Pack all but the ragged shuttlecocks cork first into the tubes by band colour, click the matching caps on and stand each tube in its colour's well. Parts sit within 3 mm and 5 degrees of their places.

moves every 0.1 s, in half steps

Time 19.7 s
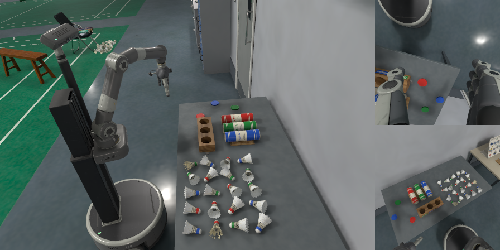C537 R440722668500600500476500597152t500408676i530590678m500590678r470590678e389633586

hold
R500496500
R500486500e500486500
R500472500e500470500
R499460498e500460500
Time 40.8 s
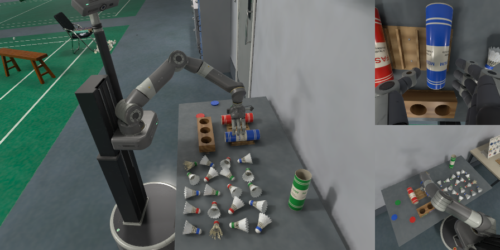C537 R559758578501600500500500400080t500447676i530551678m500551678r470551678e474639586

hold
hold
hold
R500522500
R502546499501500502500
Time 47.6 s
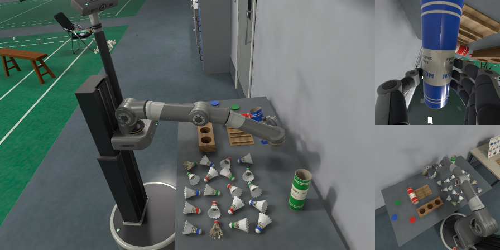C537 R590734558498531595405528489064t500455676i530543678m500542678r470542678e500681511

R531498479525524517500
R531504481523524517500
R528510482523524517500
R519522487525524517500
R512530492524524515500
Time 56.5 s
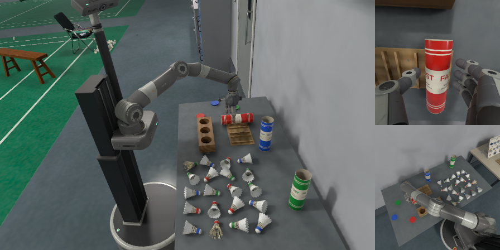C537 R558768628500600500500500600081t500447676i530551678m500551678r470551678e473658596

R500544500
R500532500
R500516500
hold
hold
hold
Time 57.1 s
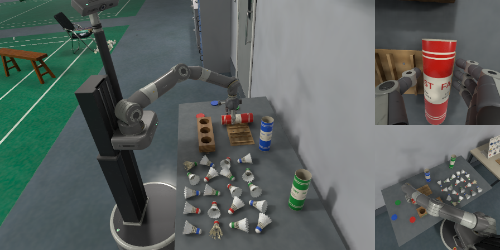C537 R558774628500600501500499600081t500447676i530551678m500551678r470551678e474662597

Rt500504500i500496500m500496500r500496500
Rt500512500i500488500m500488500r500488500
Rt500501500i500499500m500499500r500499500
Rt500505500i500498500m500498500r500498500
Rt500508499i500497500m500497500r500497500
Rt500515498i500492499m500492499r500491499
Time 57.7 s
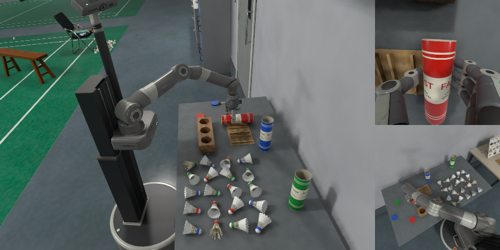C537 R558774628500600501500499600068t500454676i530545678m500545678r470545678e474662597

Rr500492499
Rt500513498i500492499m500492499r500491499
R498494501m500492499
R500462500
R497430499503502501500e493448487
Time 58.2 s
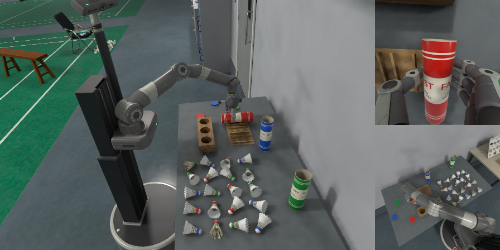C537 R558768628500600501500499600064t500456676i530543678m500543678r470543678e474660597

R485422486512510504500
R470434468520520508500
R466450452525524510500
R470462438525524512500
R482468424525526512500
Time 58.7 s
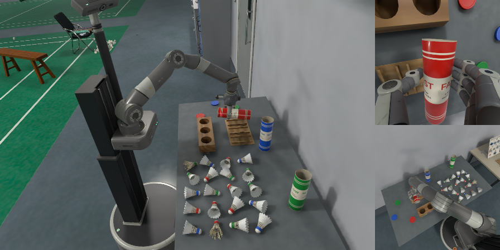C537 R551753617495597522521480596064t500456676i530543678m500543678r470543678e471637587

R489472421525526512500
R495476419527526512500
R501478419527526512500
R505478418525526512500
R508480419525526512500
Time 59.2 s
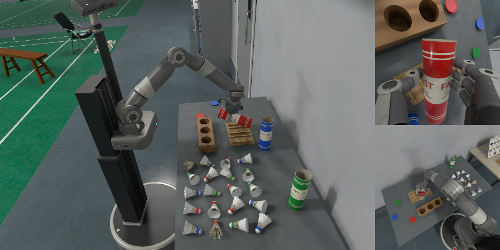C537 R551746596494588546546461580064t500456676i530543678m500543678r470543678e476625567

R511482418527526512500
R512482419527526512500
R514482419527526512500
R515484421527526510500
R517488420527524510500
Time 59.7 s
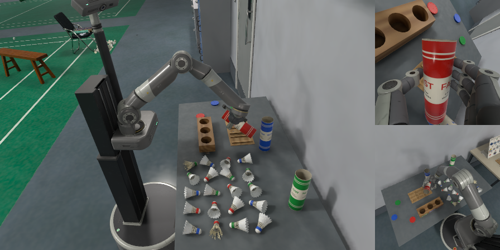C537 R555741574500573568568450554064t500456676i530543678m500543678r470543678e482624546

R519488421527524512500
R522488423527526512500
R522488423527526510500
R522488423527526510500
R522490424527526510500
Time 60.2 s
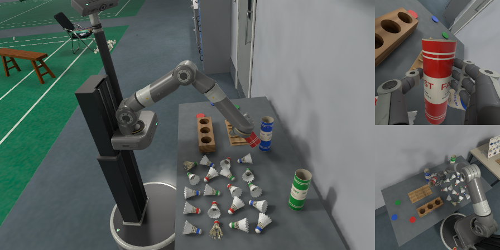C537 R561738553512555583583448522064t500456676i530543678m500543678r470543678e487630524

R524492424527526510500
R525492426527526510500
R527492427527526510500
R530492428527526510500
R532492427527526510500
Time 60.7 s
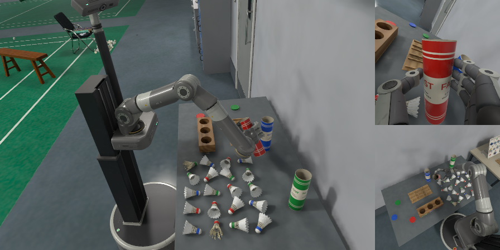C537 R570735533529536589589456488064t500456676i530543678m500543678r470543678e488638504

R533494429527526510500
R533496431527526510500
R536498432527528510500
R541500435527528510500
R544502438527526510500
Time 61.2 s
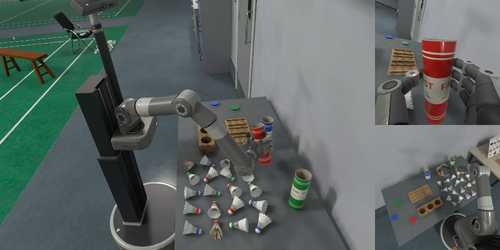C537 R581734514549517586586472457064t500456676i530543678m500543678r470543678e486650488

R547504441527526510500
R554508447526528508500
R560514460526528508500
R561522474525526510500
R545530490520524510500
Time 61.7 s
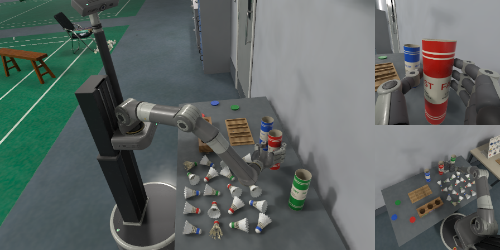C537 R596737503567503574574493434064t500456676i530543678m500543678r470543678e486664480

R526534502517520507500
R510524505510512503500
R504510505503506501500
R501502504
hold
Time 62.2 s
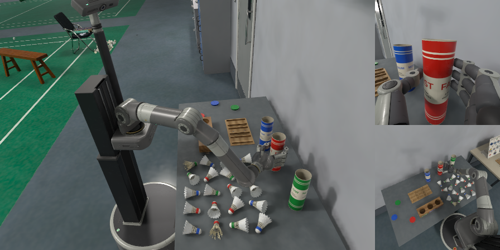C537 R599742503572501569569499428064t500456676i530543678m500543678r470543678e487668480

hold
hold
R498518501502500499500
R498536501e506532504
R498540501
R499528503
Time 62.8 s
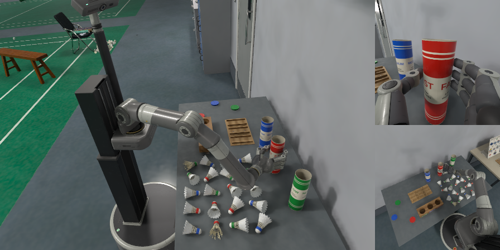C537 R599747503572500569569500428064t500456676i530543678m500543678r470543678e488674481

R498516501501500502500
hold
R499502498500500500500
hold
hold
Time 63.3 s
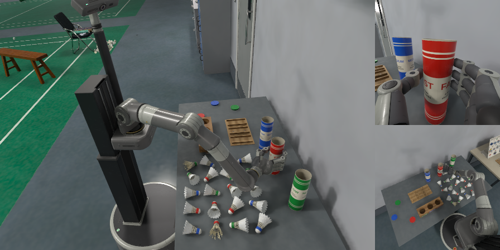C537 R599749503572500569569500428064t500456676i530543678m500543678r470543678e488676481

Rt500510498i500495499m500495499r500494499
Rt500503500i500498500m500498500r500498500
Rt500499500i500501500m500501500r500501500
Rt500498500i500502500m500502500r500502500
Rt500497500i500504500m500504500r500504500
Rt500496500i500505500m500505500r500505500
Rt500487500i500512500m500512500r500511500
Rt500489500i500510500m500509500
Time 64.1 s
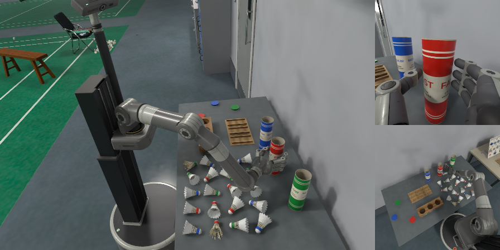C537 R598750503572500569569500428077t500450676i530550678m500550678r470550678e488676481

hold
Rm500502500
hold
Rm500501500
R497498497
R478492480
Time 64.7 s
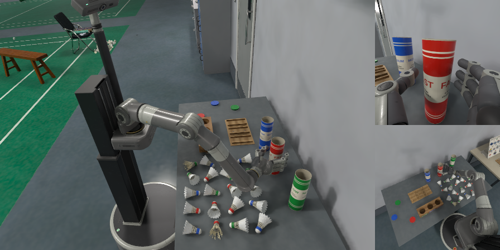C537 R598750503572500569569500428091t500442676i530556678m500556678r470556678e488676481

R459486461
R449482452
R453486455
R472492474
hold
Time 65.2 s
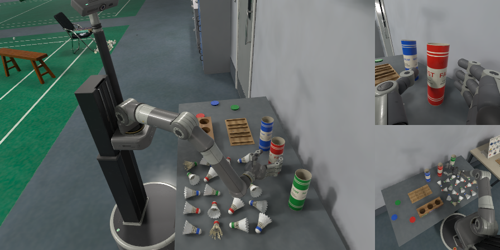C537 R587746493572500569569500428091t500442676i530556678m500556678r470556678e482669474

R500500500
hold
hold
hold
Rt500498500i500504501m500502500r500504500
Rt500489503i500515500m500510502r500516500
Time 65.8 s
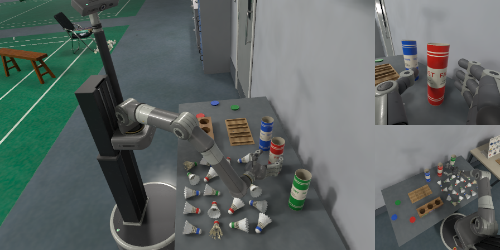C537 R587746493572500569569500428093t500441676i530559679m500557678r470558678e482669474

Rt500477503i500544494m500521502r500544494
Rt500473501i500557484m500524501r500552488
Rt500478499i500545483m500524498r500545483
Rt500488498i500525485r500527484
Rt500491497i500512490r500515488
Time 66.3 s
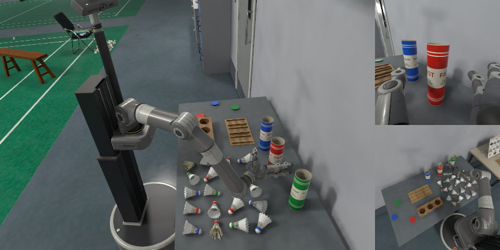C537 R587746492572500569569500428152t500412678i530619662m500589678r470619662e482670474

Rt500495498
hold
R486500490496496501500t500507499m500492500r500502499
R460504471487492505500t500512500m500488500
R439504452479488505500m500489500
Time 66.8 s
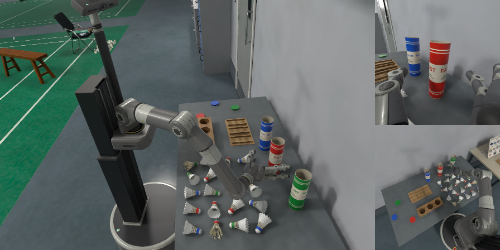C537 R581747488569506572572497431140t500417677i530624657m500580679r470626656e481667472

R425504444475486507500t500509499m500490499
R420504441473484507500t500508499m500489499
R418504440471482508500t500507500m500489500
R418502440471482508500t500507500m500488500
R418502442471484508500t500507500m500488500e488462502
